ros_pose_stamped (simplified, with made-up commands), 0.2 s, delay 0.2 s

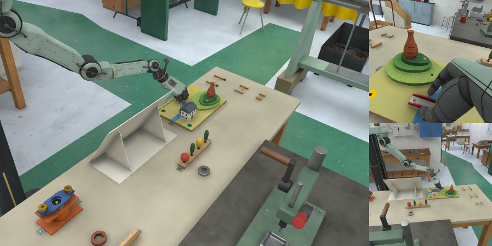R 840 -242 46, 44 8 -89, 17 -99 -1, 15, tips 20 32 148, 20 80 149, 8 52 85, -14 48 76. Base. Camera -324 -1347 1121, 58 53 -62, 71 -69 8
pose: {position: {x: 0.8403, y: -0.2419, z: 0.0462}, orientation: {x: -0.970, y: -0.080, z: -0.228, w: 0.024}}
gripper: {position: 0.0154}
thumb: {thumb_x: 0.0203, thumb_y: 0.0317, thumb_z: 0.1481}
index: {index_x: 0.0205, index_y: 0.0799, index_z: 0.1491}
middle: {middle_x: 0.0078, middle_y: 0.0524, middle_z: 0.0851}
ring: {ring_x: -0.0135, ring_y: 0.0483, ring_z: 0.0758}
base: {forward: 0.0000, left: 0.0000, turn_left: 0.000}

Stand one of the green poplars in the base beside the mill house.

pose: {position: {x: 0.8327, y: -0.2432, z: 0.0769}, orientation: {x: -0.970, y: -0.081, z: -0.229, w: 0.024}}
gripper: {position: 0.0229}
thumb: {thumb_x: 0.0192, thumb_y: 0.0268, thumb_z: 0.1492}
index: {index_x: 0.0195, index_y: 0.0853, index_z: 0.1504}
middle: {middle_x: 0.0078, middle_y: 0.0521, middle_z: 0.0899}
ring: {ring_x: -0.0135, ring_y: 0.0485, ring_z: 0.0799}
base: {forward: -0.0002, left: 0.0000, turn_left: 0.000}
